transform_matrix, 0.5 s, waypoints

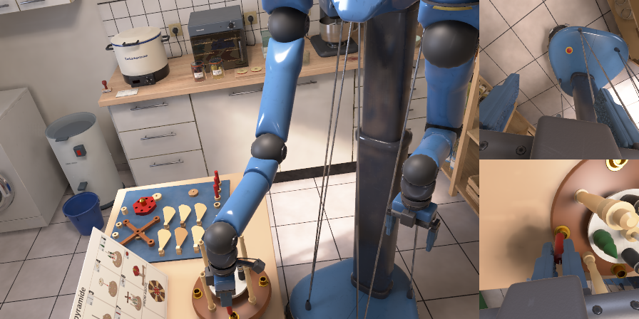R 625 -73 121, 8 -7 -99, -68 -74 0, 12. L 220 235 175, 0 0 -100, 0 -100 0, 94. Base. Camera 1005 470 1008, -56 -60 -57, -65 75 -14
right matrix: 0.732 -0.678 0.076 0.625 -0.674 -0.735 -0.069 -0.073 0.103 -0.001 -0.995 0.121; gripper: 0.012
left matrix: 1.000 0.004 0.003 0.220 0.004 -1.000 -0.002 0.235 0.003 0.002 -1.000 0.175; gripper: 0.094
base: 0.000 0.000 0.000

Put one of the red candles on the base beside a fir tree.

right matrix: 0.732 -0.677 0.074 0.619 -0.674 -0.736 -0.068 -0.072 0.100 0.000 -0.995 0.114; gripper: 0.000
